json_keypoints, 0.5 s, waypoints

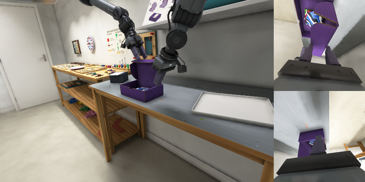R 351 -195 916, 2 50 -87, -100 3 -1, 0. L 446 1 1014, 3 -50 -86, 100 0 4, 43. Base. Camera -108 -613 1083, 60 74 -31, 76 -65 -9
{"right": {"points": [348.7, -255.3, 1019.7, 361.0, -195.6, 915.9, 341.1, -195.1, 915.7]}, "left": {"points": [442.5, 61.6, 1117.7, 477.3, 1.3, 1015.1, 414.8, 1.5, 1012.9]}, "base": [0.0, 0.0, 0.000]}

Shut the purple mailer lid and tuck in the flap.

{"right": {"points": [345.8, -256.3, 1018.5, 358.1, -196.8, 914.6, 337.7, -196.3, 914.5]}, "left": {"points": [386.5, 41.1, 1078.6, 420.2, -0.6, 966.1, 353.1, -0.3, 965.9]}, "base": [0.0, -0.1, 0.000]}
